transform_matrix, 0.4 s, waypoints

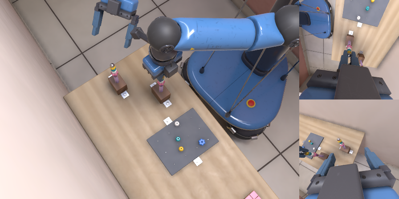R 587 -249 194, 62 30 -72, 43 -90 0, 94. L 552 -67 178, 0 0 -100, 100 -6 0, 12. Base. Camera 795 181 1002, -19 -25 -95, -76 66 -2
right matrix: 0.654 0.428 0.623 0.587 0.309 -0.904 0.295 -0.249 0.690 0.000 -0.724 0.194; gripper: 0.094
left matrix: 0.064 0.998 0.000 0.552 0.998 -0.064 0.000 -0.067 0.000 0.000 -1.000 0.178; gripper: 0.012
base: 0.000 0.000 0.000

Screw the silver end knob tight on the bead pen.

right matrix: 0.655 0.428 0.623 0.587 0.310 -0.904 0.295 -0.248 0.690 0.000 -0.724 0.194
left matrix: 0.814 0.581 -0.002 0.552 0.581 -0.814 0.003 -0.067 0.000 -0.004 -1.000 0.178; gripper: 0.000
